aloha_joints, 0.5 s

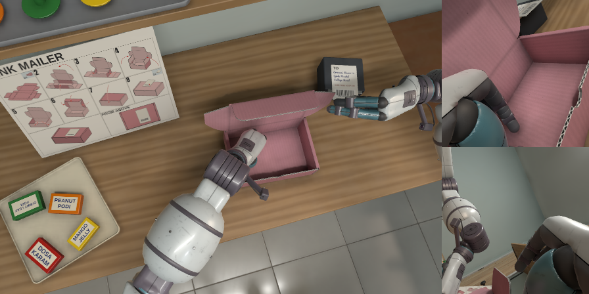R joints 81 35 -26 80 131 -68 -96, 842 -146 256, 42 79 -45, -36 60 71, 35, tips 21 20 154, 21 95 155, 8 55 92. L joints 101 37 -73 90 69 -57 8, 840 56 24, 1 -1 -100, -72 69 -1, 12, tips 22 -35 153, 23 -80 155, 9 -54 93. Torso joints 383. Camera 619 225 1007, 26 -10 -96, -29 -96 2
[1.766, 0.644, -1.278, 1.579, 1.207, -0.996, 0.139, 0.10, 0.022, -0.035, 0.153, 0.023, -0.080, 0.155, 0.009, -0.054, 0.093, 1.421, 0.618, -0.447, 1.388, 2.291, -1.188, -1.684, 0.29, 0.021, 0.020, 0.154, 0.021, 0.095, 0.155, 0.008, 0.055, 0.092, 0.383]

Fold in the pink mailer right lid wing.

[1.752, 0.638, -1.287, 1.564, 1.203, -0.985, 0.128, 0.09, 0.021, -0.038, 0.153, 0.023, -0.083, 0.155, 0.008, -0.055, 0.092, 1.405, 0.748, -0.541, 1.532, 2.167, -0.911, -1.292, 0.39, 0.021, 0.013, 0.154, 0.021, 0.102, 0.155, 0.008, 0.054, 0.093, 0.383]
